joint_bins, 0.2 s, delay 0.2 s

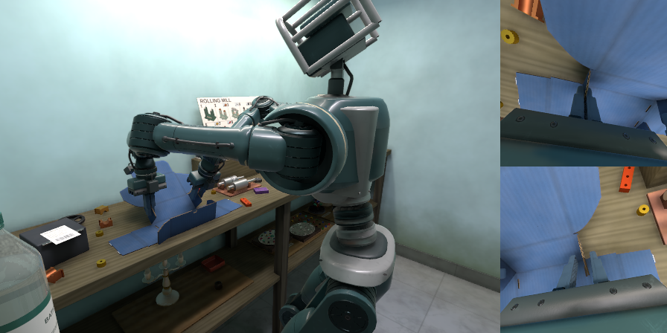R joints 99 12 -118 98 -118 71 -68, 518 -44 60, 51 -14 -85, -27 -96 -1, 24. L joints 95 17 -115 61 106 -73 25, 576 130 52, -2 1 -100, -27 -96 -1, 2. Torso joints 407. Base. Camera -116 735 449, 45 -85 -27, -89 -46 0

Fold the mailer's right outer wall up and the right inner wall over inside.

135 143 134 146 141 131 124 0 134 140 123 158 109 150 150 1 128 128 128 128
